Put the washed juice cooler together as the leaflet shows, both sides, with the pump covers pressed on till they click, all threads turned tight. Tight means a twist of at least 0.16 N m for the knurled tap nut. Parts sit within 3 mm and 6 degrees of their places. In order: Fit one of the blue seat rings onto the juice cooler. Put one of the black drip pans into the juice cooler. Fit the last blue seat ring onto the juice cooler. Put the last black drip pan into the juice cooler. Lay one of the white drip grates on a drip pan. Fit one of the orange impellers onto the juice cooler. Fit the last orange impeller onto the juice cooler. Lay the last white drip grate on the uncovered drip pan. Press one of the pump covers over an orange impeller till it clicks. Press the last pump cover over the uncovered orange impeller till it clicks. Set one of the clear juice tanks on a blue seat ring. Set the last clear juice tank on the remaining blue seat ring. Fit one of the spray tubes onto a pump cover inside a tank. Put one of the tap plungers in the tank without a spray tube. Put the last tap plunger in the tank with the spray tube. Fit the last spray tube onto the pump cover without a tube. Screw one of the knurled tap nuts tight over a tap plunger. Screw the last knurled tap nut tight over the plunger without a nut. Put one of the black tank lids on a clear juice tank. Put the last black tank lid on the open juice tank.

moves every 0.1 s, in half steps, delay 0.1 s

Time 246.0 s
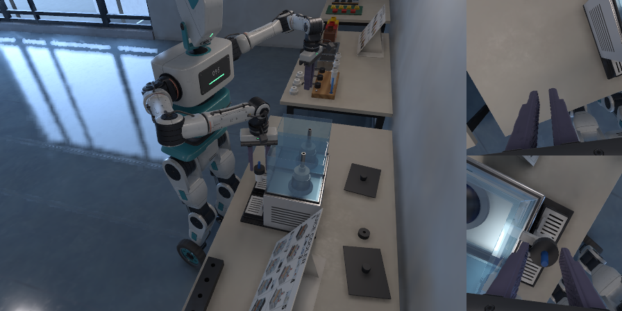C539 R509711487500600501400500491047e443636450 L568680584499600500445500417016e552630655

R500496500500396500500
R500494500500396500500
R498496501498396501500
R500498500498404501500e504502501
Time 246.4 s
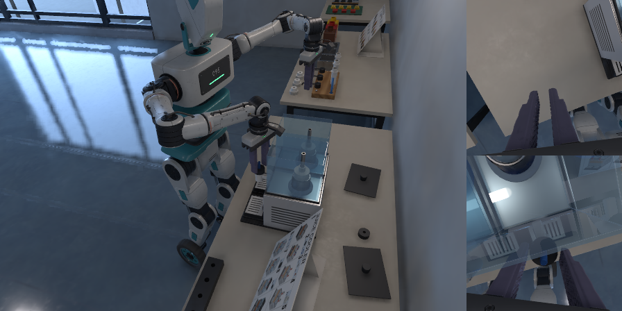C539 R509710487500600501437500423047e443637450 L568680584499600500445500417016e552630655

R500498500500440500500
R500500500500480500500
hold
R500500500
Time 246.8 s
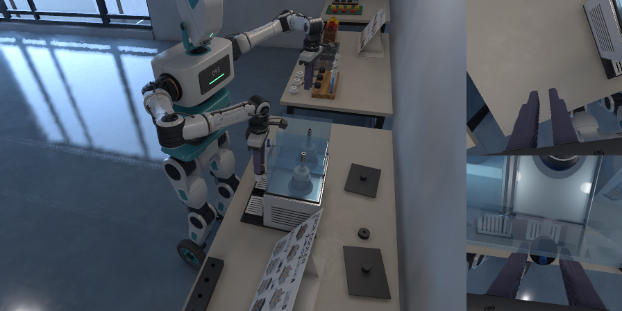C539 R509710487500600500469500405047e444637450 L568680584500600500445500417016e552630655

R500496500500500500521
R500482500
R500464500
R500440500
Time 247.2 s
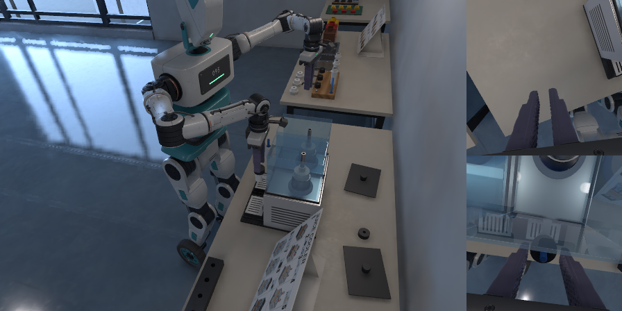C539 R509707487500600500469500405047e444636450 L568680584499600500445500417016e552630655

R500418500e498460507
R500408500e499452511
R500404500
R500406500
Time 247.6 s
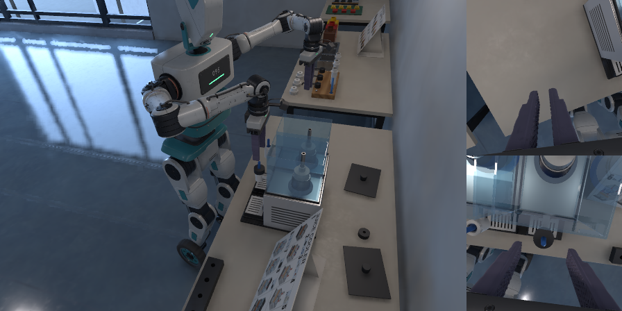C539 R509689487500600500469500405068e443629452 L568680584499600500445500417016e552630655

R500414500
R500434500
R500454500
R500478500
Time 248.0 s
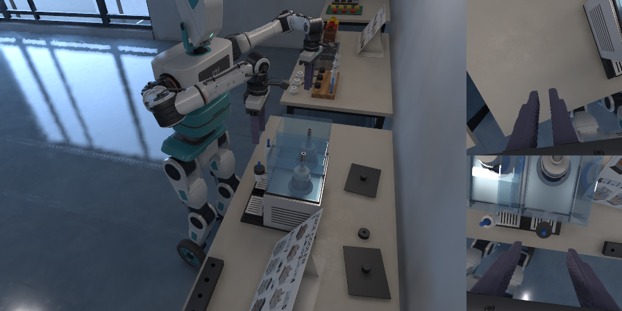C539 R509672487500600500469500405068e443621454 L568680584500600500445500417016e552630655

R500494500
hold
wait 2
B500500503
B500500509
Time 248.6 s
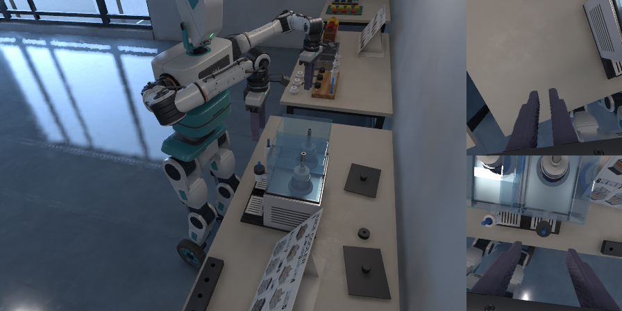C539 R509670487500600500469500405068e443620455 L568680584499600500445500417016e552630655

B500500516
B499500522
R501500502 L501500502 B498500528
R501500502 B498500534
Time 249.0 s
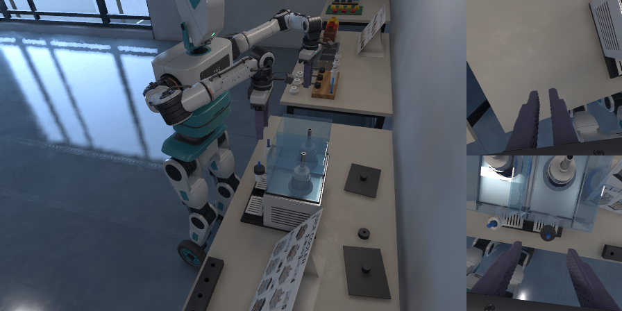C539 R513670490500600500473500404068e449620455 L568680590499600500448500414016e548630660

B498500540
B498500545
B498500550
B497500556
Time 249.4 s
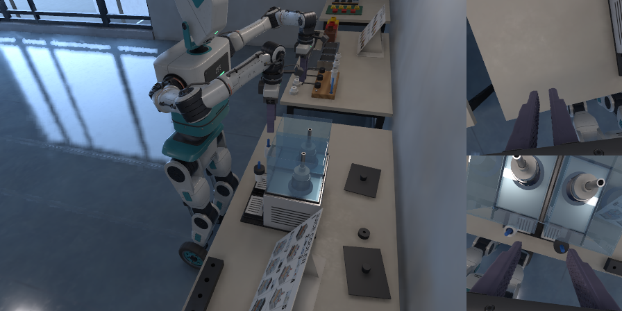C539 R522670500499600500485500401068e463620458 L565680606500600500459500409016e536630673

R501500502 L499500502 B497500560
L499500502 B497500564
B497499568
B496499572
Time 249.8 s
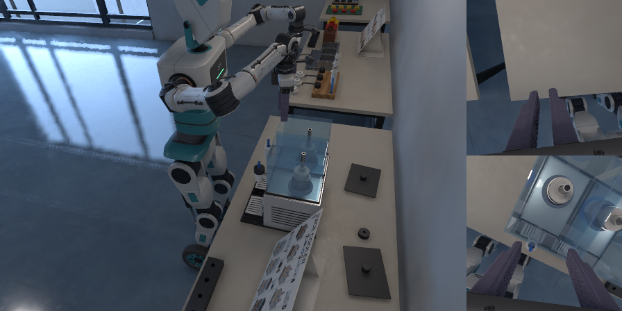C539 R534670518499600500504500400068e484620465 L557680629500600500477499403016e516630691

B496500575
B496500577
B496500579
B496500581
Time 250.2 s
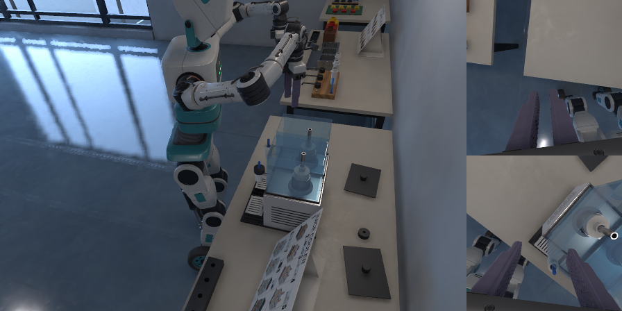C539 R544670542499600500526500404068e508620479 L540680656500600499500499400016e487630706

R500500500 B496500582
B496499583
B496499583
B496500582
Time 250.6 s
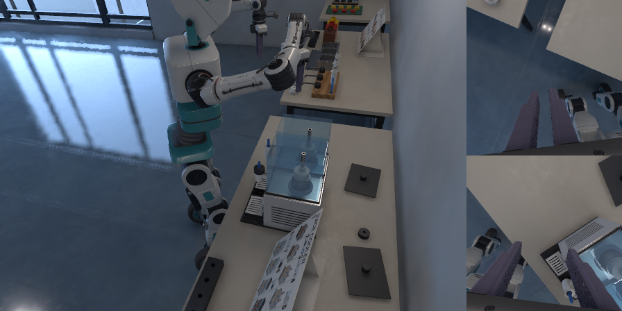C539 R549670571500600499550500413068e530620501 L516680680500600499525499403016e452630715

L498500501 B496500581
B496500580
B496500579
B497499576
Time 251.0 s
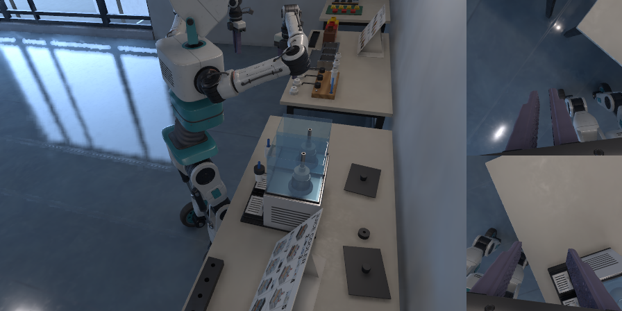C539 R546670599500600499570500429068e545620527 L487680697500600499549499413016e416630714

B497499573
L502500499 B497500570
B496500567
L500500500 B497500563
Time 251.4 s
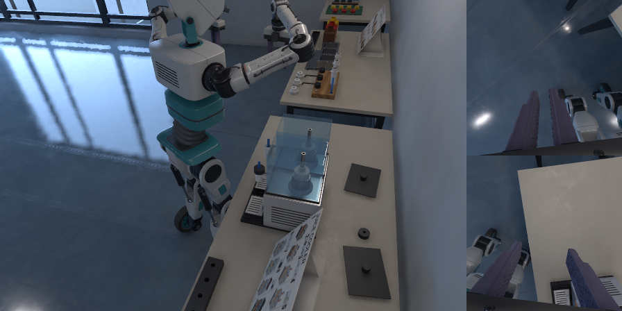C539 R537670624500600499585500447068e553620553 L458680705500600499567499426016e384630706

B497500558
R502500499 B497500553
B498500548
B498500543
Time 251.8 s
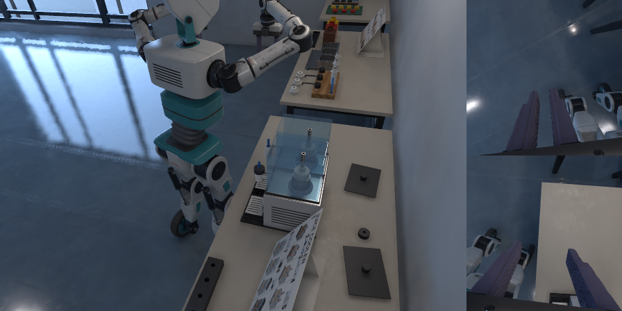C539 R526670642500600499593500463068e555620575 L433680707500600499580499439016e361630694

R502500499 L502500499 B498500537
L502500499 B498500531
B499500525
B499500519
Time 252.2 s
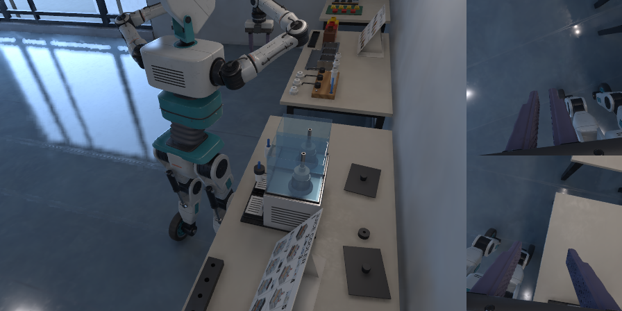C539 R518670652500600499597500474068e554620589 L417680705500600500586499449016e347630685

B500500513
R501500498 L502500499
B498500502
B492500503
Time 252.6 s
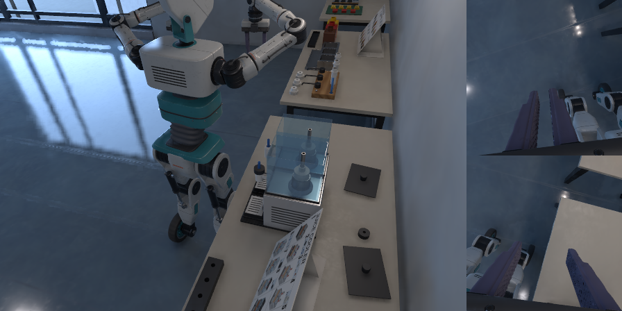C539 R514670655500600499598500478068e553620593 L412680705500600500588499453016e343630681

B484500505
L498498499 B476500508
B469499511
B463499513
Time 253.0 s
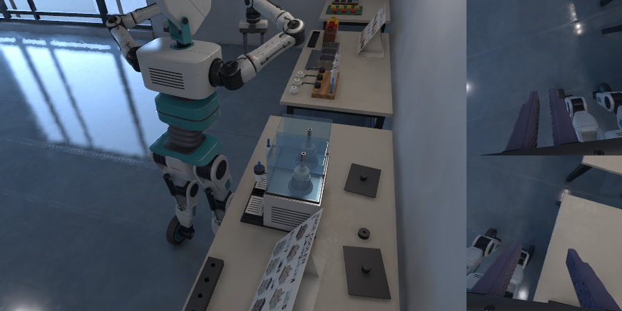C539 R511670651500600499598500480068e550620589 L408680699500600499589500454016e339630674

B457499514
B451500516
B445499519
B441499521
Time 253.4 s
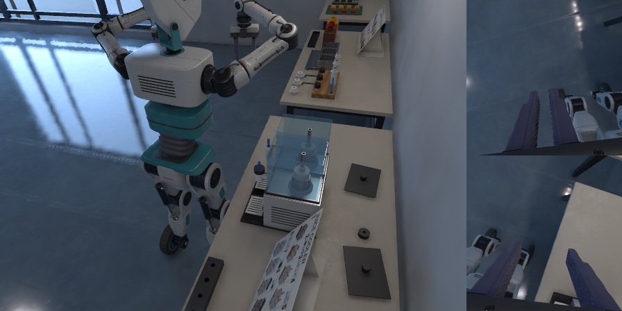C539 R499670637500600499599500484068e541620578 L394680681500600499591500458016e326630653

B437499522
R500500500 L499500498 B434499522
B432498523
B431498524
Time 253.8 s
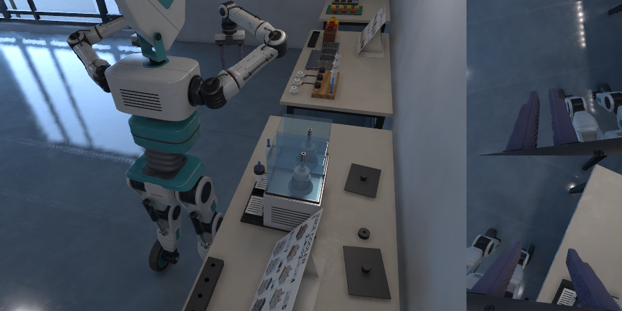C539 R482670617500600499600500491068e528620560 L374680653500600499593499464016e309630621

R500500500 B431499524
B431499523
B432498523
B434498523
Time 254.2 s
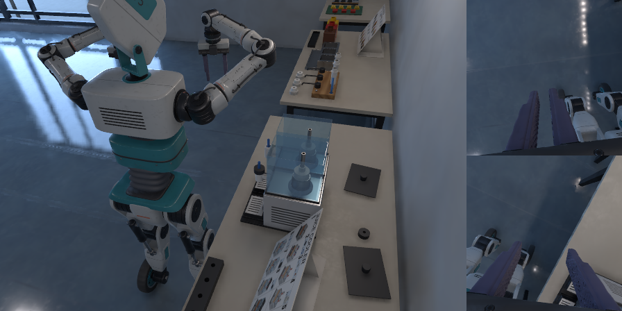C539 R465670593500600499600500498068e516620540 L355680621500600500596499471016e292630584

B437499522
B441499520
B445499518
B450499517
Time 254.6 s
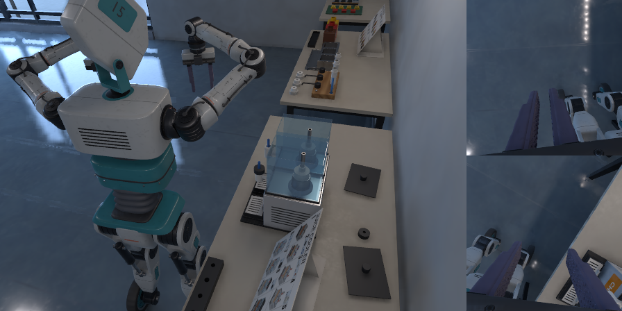C539 R452670569500600500600500505068e505620520 L340680590501600500598499478016e279630549

L502500501 B456500515
B462500513
B469500511
B476499508
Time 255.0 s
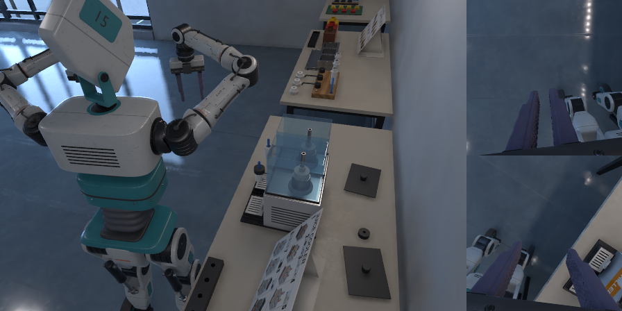C539 R443670552500600500600500510068e499620506 L331680568501600500598499483016e272630524

R502502501 B484500506
B491500503
B498500499
B505500490
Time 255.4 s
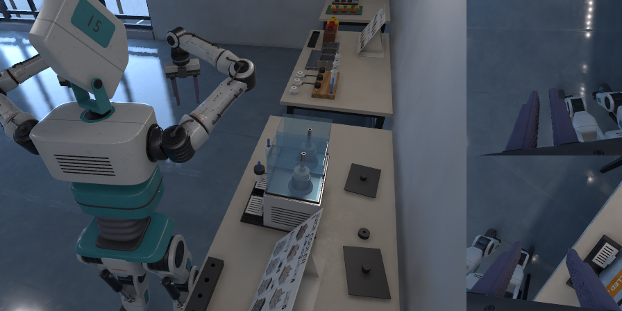C539 R440670545500600500599500512068e497620500 L327680559500600500599499485016e269630514

L501500502 B510500478
R502500501 B515500465
L502500501 B520499455
B524499446
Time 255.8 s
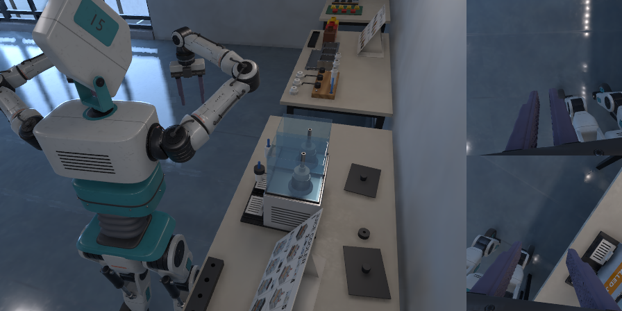C539 R447670546500600500600500505068e501620497 L335680567501600500598499478016e275630525

R502502501 B527498438
L502500501 B530498431
B532498427
R502500499 B533498425
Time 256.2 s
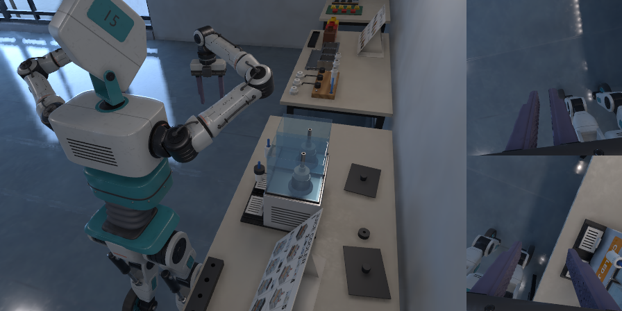C539 R468670544500600500599500486068e512620486 L362680586500600499592499460016e295630556

B533497425
B532497427
B530498432
B527499438
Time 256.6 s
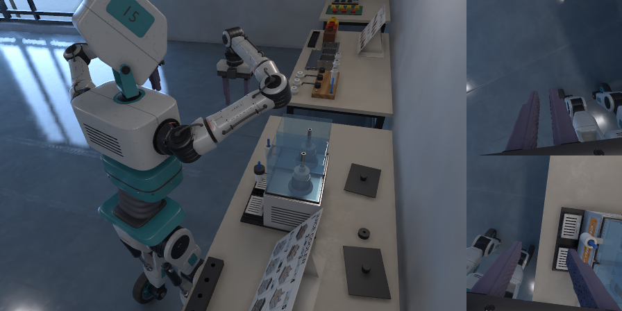C539 R493670536500600500593500464068e522620469 L400680601500600499580500440016e328630588

B524499445
B520499455
B515499466
R498500501 L498500499 B510500477
